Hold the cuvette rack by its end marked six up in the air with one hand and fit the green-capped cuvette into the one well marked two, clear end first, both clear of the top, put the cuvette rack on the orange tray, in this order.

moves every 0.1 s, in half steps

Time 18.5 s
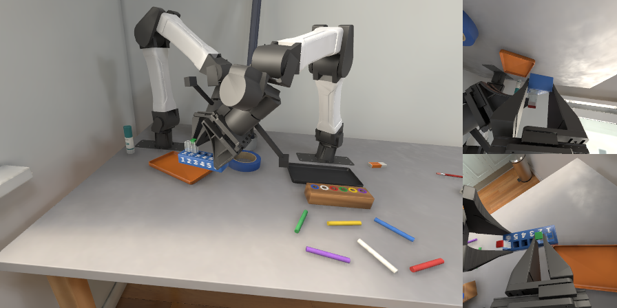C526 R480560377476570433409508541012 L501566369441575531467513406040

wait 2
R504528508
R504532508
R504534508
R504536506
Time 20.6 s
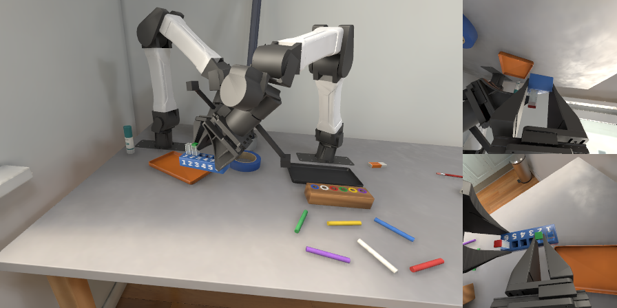C526 R481562377475570433409508542012 L502566368442576530468512406040

R502506502504500500504
R502502502502500500500
R502496502500500500500
R509488515498500502500
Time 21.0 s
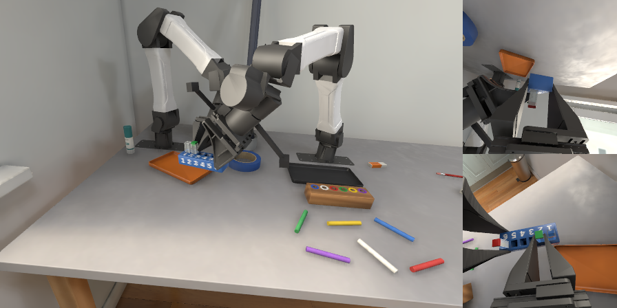C526 R481563377475570433409507541016 L501566368441575531467513406040

R514476529496502502500
R521450549494502500500
R519424559492504498500
R491400546
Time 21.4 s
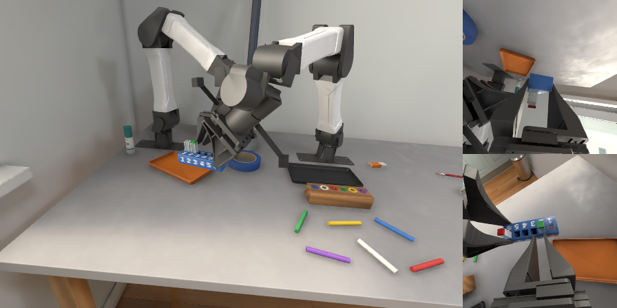C526 R485559382477570433408507539016 L501566369440574532467513407040

R448392525494512500500
R406398499490524493500
R387408479487536485507 L482456493
R378428463483548479500
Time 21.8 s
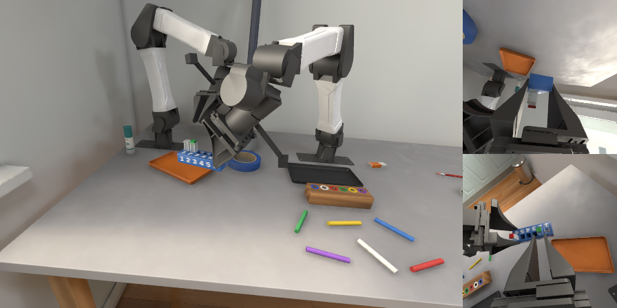C526 R478546384475570433412514546018 L501565369440573532467513407040

R380446455481554477512 L482460495
R386460455482556473500 L483480509496502508500
R390466462482556469508 L480502527498504502500
R394464470478554467500 L465510546498506502500
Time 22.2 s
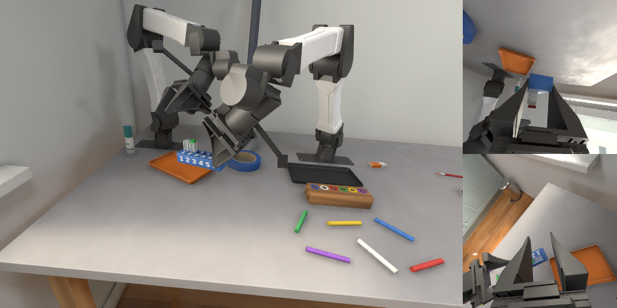C526 R459541378463569437430524568038 L500565369440573532466512407040

R397460480474554466500 L446514567500510502500
R395458488470554468500 L431510580498512506500
R392458496468554470500 L423506584497514512500
R394456504468552472500 L425526582499512510500
